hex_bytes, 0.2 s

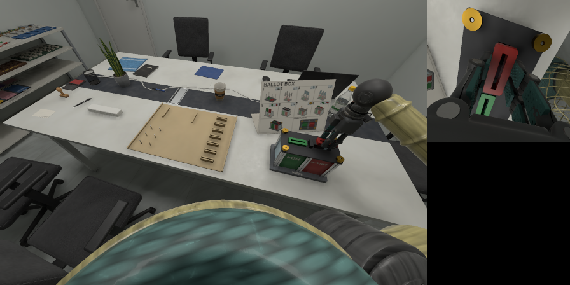R 491 508 419, 0 100 0, -26 0 -96, 31. Base. Head -15 51. Camera 709, 0 78 63, 100 0 0

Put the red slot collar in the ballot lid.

8037FD81E826821800CE9800800800800800
